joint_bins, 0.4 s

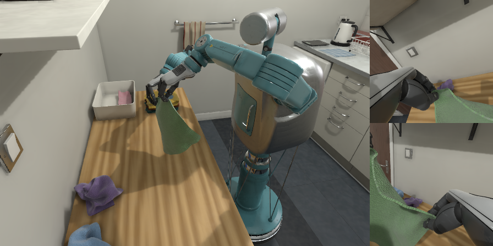R joints 81 49 -68 116 56 -53 73, 546 -87 254, 7 55 -83, 98 10 16, 0, tips 15 38 125, 21 48 125, 5 48 125. L joints 136 34 -102 114 76 -83 110, 522 113 382, 22 -21 -95, -90 -43 -11, 0, tips 19 -46 121, 21 -58 125, 5 -52 122. Torso joints 276. Base. Camera 625 849 772, -19 -81 -56, -97 22 0

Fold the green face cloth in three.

160 128 122 147 125 80 126 0 128 128 128 128 128 128 128 128 128 115 159 128 154 103 165 109 0 128 128 128 128 128 128 128 128 128 128 128 128 128
